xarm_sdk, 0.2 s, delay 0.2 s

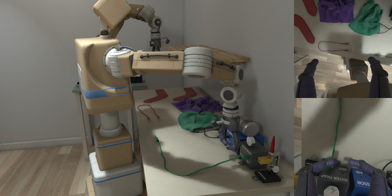R 401 -458 76, 0 0 -100, 6 100 0, 25, tips 0 -21 130, 0 20 130. L 343 159 344, 0 0 -100, 0 -100 0, 126, tips 0 75 146, 0 -74 147. Base. Camera -180 -1146 581, 31 90 -31, 94 -34 -5
right.set_servo_cartesian([401.2, -457.5, 75.8, -179.8, 0.2, 176.4])
right.set_gripper_position(166)
right.move_thumb(0.0, -21.1, 129.6)
right.move_index(0.0, 20.1, 130.3)
left.set_servo_cartesian([343.1, 159.2, 343.7, -179.9, 0.1, 0.0])
left.set_gripper_position(850)
left.move_thumb(0.0, 74.6, 146.0)
left.move_index(0.0, -74.0, 146.6)
base.move(0.0, 0.0, 0.0)

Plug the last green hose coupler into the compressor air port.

right.set_servo_cartesian([340.4, -360.8, 76.5, -180.3, -0.4, 202.2])
right.set_gripper_position(179)
right.move_thumb(0.0, -22.0, 129.5)
right.move_index(0.0, 21.4, 130.1)
left.set_servo_cartesian([343.5, 159.2, 343.6, -180.0, 0.1, 0.0])
